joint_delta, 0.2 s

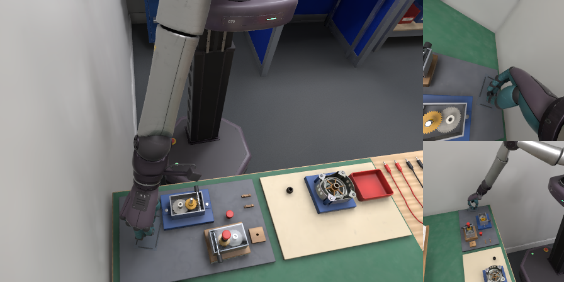R joints 33 73 -3 78 -39 -10 36, 582 -336 89, 0 0 -100, 88 -48 0, 10, tips 15 33 125, 24 57 126, 7 59 126, -10 41 58, -21 40 52. Torso joints 902. Camera 806 -297 803, -51 21 -83, 25 97 9

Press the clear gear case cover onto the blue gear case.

R360460367573681507565490t502515495i499494497m499494498r499501499l500500500
